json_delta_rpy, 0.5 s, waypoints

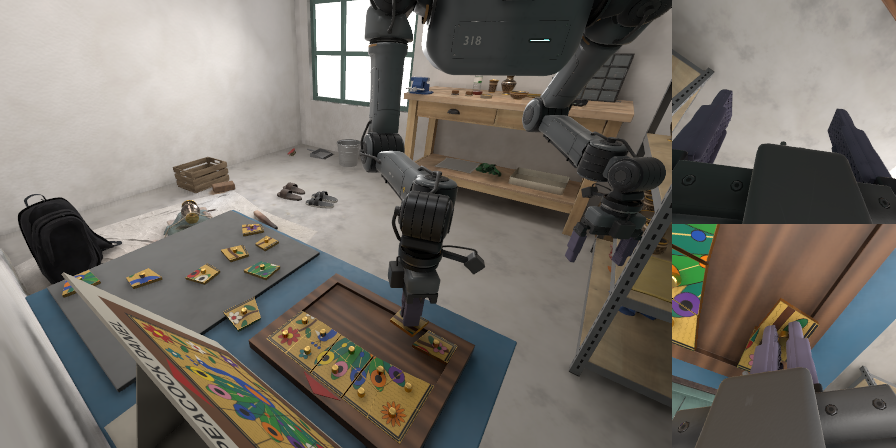R 460 -175 60, 0 0 -100, -99 -15 0, 11. L 200 276 52, 0 0 -100, 0 -100 0, 94. Base. Camera 902 -251 496, -86 -12 -49, -14 99 0

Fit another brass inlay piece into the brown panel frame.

{"right": {"position": {"x": -0.3, "y": -0.9, "z": -12.7}, "rotation": {"roll": 0.0, "pitch": 0.0, "yaw": 0.1}, "grip": 0.00}, "left": {"position": {"x": 0.1, "y": 0.0, "z": 0.0}}, "base": {"forward": 0.0, "left": -0.2, "turn_left": 0.0}}
